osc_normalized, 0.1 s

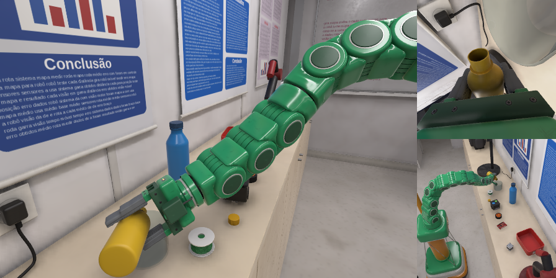R 752 400 115, 55 76 -35, -42 -12 -90, 58. Camera 464 627 404, 43 -85 -32, -90 -45 -1

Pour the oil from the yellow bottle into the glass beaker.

[0.005, -0.004, 0.002, 0.032, 0.023, -0.017, -0.03]
